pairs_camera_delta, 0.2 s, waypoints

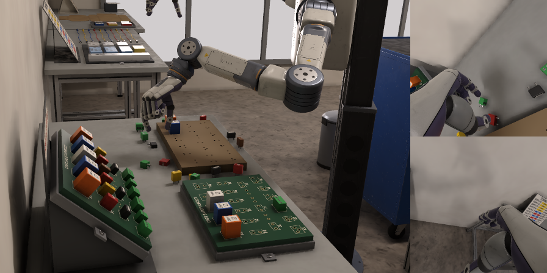R -152 -459 1888, -4 94 35, -99 -9 15, 96, tips 15 -12 123, 21 106 124, 4 106 125, -13 107 122, -28 104 102. L -131 -30 1405, 4 99 14, 94 -9 33, 23, tips 15 -20 125, 15 -73 126, 7 -43 74, -10 -40 66, -22 -39 60. Base. Camera 554, 4 -94 -35

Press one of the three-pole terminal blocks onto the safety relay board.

R: position x=+0 y=+0 z=+0 rotation rx=-0.1 ry=+0.0 rz=+0.0 | L: position x=-25 y=-19 z=+57 rotation rx=+1.3 ry=-0.6 rz=+0.2 grip=+1 thumb thumb_x=+0 thumb_y=+1 thumb_z=+0 index index_x=+0 index_y=+0 index_z=+0 middle middle_x=+0 middle_y=-1 middle_z=+0 ring ring_x=+0 ring_y=+0 ring_z=+0 little little_x=+0 little_y=+0 little_z=+0 | base forward=+0 left=+0 turn_left=+0.0
